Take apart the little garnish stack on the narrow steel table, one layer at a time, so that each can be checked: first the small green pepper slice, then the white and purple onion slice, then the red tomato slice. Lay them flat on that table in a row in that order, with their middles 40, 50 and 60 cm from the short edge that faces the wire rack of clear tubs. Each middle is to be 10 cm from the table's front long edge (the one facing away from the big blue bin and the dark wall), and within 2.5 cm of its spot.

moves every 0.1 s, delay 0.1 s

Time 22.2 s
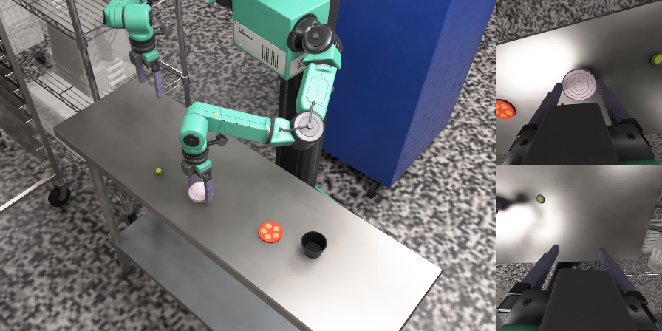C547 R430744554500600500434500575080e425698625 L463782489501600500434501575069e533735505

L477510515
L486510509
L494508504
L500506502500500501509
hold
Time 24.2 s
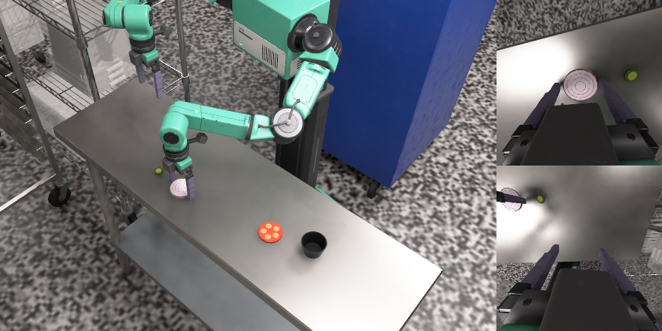C547 R430744554500600500434500575080e425698625 L454788495500600500434500575078e527736508

L512486494
L521487489
L531490483e526497487
L538493478e532496486
L543495475
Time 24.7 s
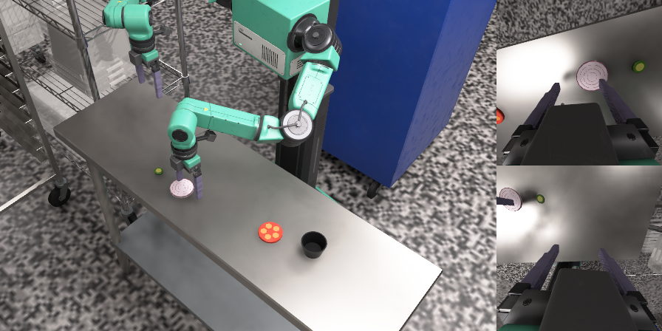C547 R430744554500600500434500575080e425698625 L464781489500600500434500575078e538734502

L544496475
L545497475
L544498475
L544499475
L544499475
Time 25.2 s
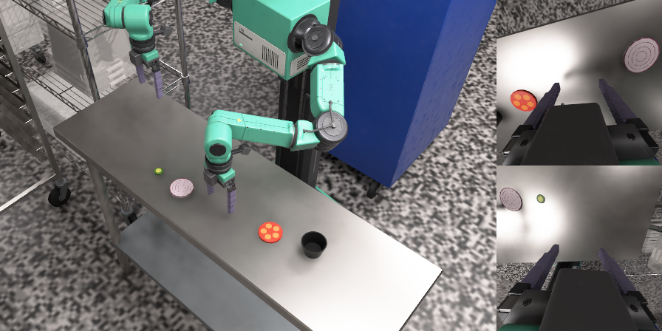C547 R430744554500600500434500575080e425698625 L487780474500600500434500575078e559731499

L545500474
L544500475
L541500477
L536500480
L527500485
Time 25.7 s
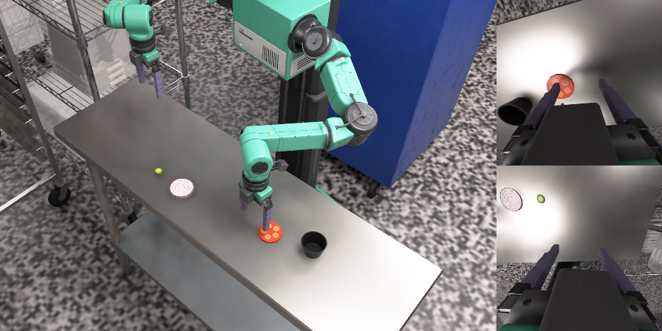C547 R430744554500600500434500575080e425698624 L510780461500600500434500575078e575724500

L519499490
L510499495
hold
hold
hold
